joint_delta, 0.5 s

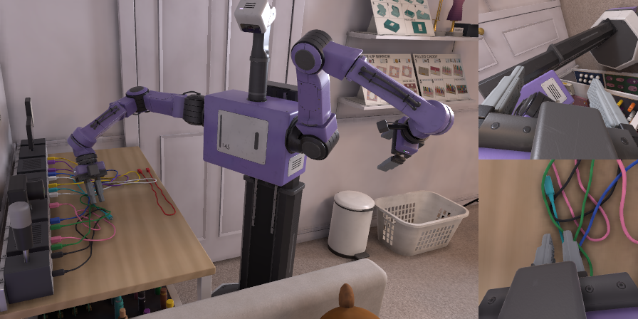R joints 98 91 68 109 -46 -73 -47, 437 -365 31, 13 48 -87, 96 -27 0, 17. L joints 157 -6 -90 124 30 -119 63, 35 438 304, -48 -57 -67, 69 24 -69, 94. Torso joints 686. Base. Camera 1177 722 675, -77 -53 -36, -59 81 5

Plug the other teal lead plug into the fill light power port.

R491486487499485532492500 B500500500
